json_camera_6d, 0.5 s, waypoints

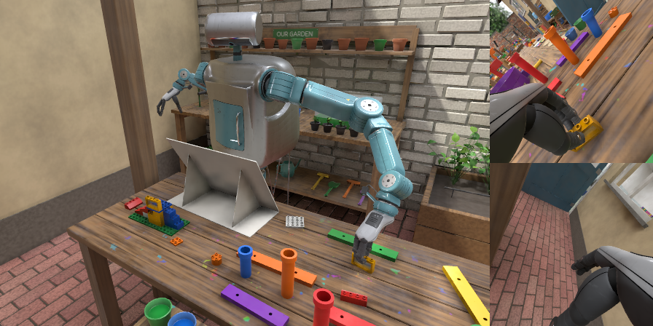R -419 -286 1788, 2 92 40, -90 19 -39, 96, tips 15 -12 123, 21 106 124, 4 106 125. L 339 267 905, 3 92 40, 73 -29 62, 9, tips 15 -34 124, 23 -58 125, 7 -58 124. Base. Camera 654, -2 -92 -40
{"right": {"position": [-0.419, -0.286, 1.788], "rotation": [0.435, 0.353, -0.829, -0.900, 0.193, -0.390], "gripper": 0.096, "thumb": [0.015, -0.012, 0.123], "index": [0.021, 0.106, 0.124], "middle": [0.004, 0.106, 0.125]}, "left": {"position": [0.339, 0.267, 0.905], "rotation": [-0.687, -0.274, 0.673, 0.727, -0.291, 0.622], "gripper": 0.009, "thumb": [0.015, -0.034, 0.124], "index": [0.023, -0.058, 0.125], "middle": [0.007, -0.058, 0.124]}, "base": [0.000, 0.000, 0.000]}

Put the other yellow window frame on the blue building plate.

{"right": {"position": [-0.419, -0.286, 1.789], "rotation": [0.435, 0.353, -0.829, -0.900, 0.193, -0.390], "gripper": 0.096, "thumb": [0.015, -0.012, 0.123], "index": [0.021, 0.106, 0.124], "middle": [0.004, 0.106, 0.125]}, "left": {"position": [0.314, 0.193, 0.884], "rotation": [-0.466, -0.344, 0.815, 0.884, -0.212, 0.416], "gripper": 0.000, "thumb": [0.020, -0.070, 0.105], "index": [0.020, -0.038, 0.116], "middle": [0.005, -0.041, 0.116]}, "base": [0.000, 0.000, 0.000]}
